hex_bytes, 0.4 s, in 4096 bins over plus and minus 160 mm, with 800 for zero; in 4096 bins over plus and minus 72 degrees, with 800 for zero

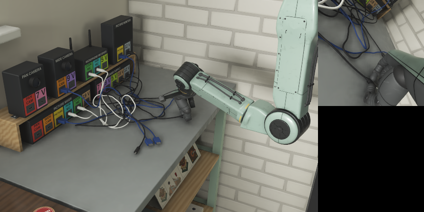R 117 707 1279, 26 96 7, -22 -1 98, 0, tips 22 42 128, 24 70 130, 8 52 90, -13 48 80. Base. Camera 707, 1 46 89, 100 -2 0

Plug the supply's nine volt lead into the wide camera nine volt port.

7F78007E1800800800FFF80B8337FA80E7D47E58018027B28008017BE800800800
